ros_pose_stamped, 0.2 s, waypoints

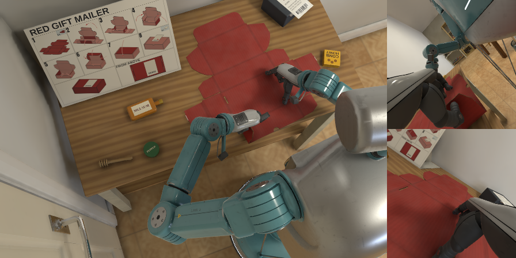R 421 -63 792, 0 25 -97, 100 1 0, 74, tips 15 -15 122, 16 104 124, 6 44 75. L 323 80 832, 0 -36 -93, 0 93 -36, 20, tips 17 -24 104, 17 -75 108, 6 -43 74. Base. Camera 41 438 2139, 26 -13 -96, -42 -91 1
right_pose: {position: {x: 0.4215, y: -0.0631, z: 0.7918}, orientation: {x: -0.697, y: -0.706, z: -0.088, w: 0.087}}
right_gripper: {position: 0.0739}
right_thumb: {thumb_x: 0.0148, thumb_y: -0.0149, thumb_z: 0.1220}
right_index: {index_x: 0.0160, index_y: 0.1045, index_z: 0.1241}
right_middle: {middle_x: 0.0061, middle_y: 0.0436, middle_z: 0.0747}
left_pose: {position: {x: 0.3234, y: 0.0800, z: 0.8316}, orientation: {x: -0.002, y: 0.983, z: -0.185, w: 0.000}}
left_gripper: {position: 0.0205}
left_thumb: {thumb_x: 0.0172, thumb_y: -0.0235, thumb_z: 0.1042}
left_index: {index_x: 0.0168, index_y: -0.0746, index_z: 0.1077}
left_middle: {middle_x: 0.0062, middle_y: -0.0435, middle_z: 0.0741}
base: {forward: 0.0000, left: 0.0000, turn_left: 0.000}

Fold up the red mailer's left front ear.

right_pose: {position: {x: 0.4190, y: -0.0627, z: 0.7760}, orientation: {x: -0.699, y: -0.705, z: -0.086, w: 0.084}}
right_gripper: {position: 0.0584}
right_thumb: {thumb_x: 0.0167, thumb_y: -0.0034, thumb_z: 0.1256}
right_index: {index_x: 0.0154, index_y: 0.1071, index_z: 0.1223}
right_middle: {middle_x: 0.0062, middle_y: 0.0436, middle_z: 0.0746}
left_pose: {position: {x: 0.3248, y: 0.0452, z: 0.8093}, orientation: {x: -0.001, y: 0.990, z: -0.142, w: 0.004}}
left_gripper: {position: 0.0228}
left_thumb: {thumb_x: 0.0162, thumb_y: -0.0207, thumb_z: 0.1057}
left_index: {index_x: 0.0168, index_y: -0.0747, index_z: 0.1078}
left_middle: {middle_x: 0.0062, middle_y: -0.0435, middle_z: 0.0742}
base: {forward: -0.0001, left: 0.0001, turn_left: 0.001}
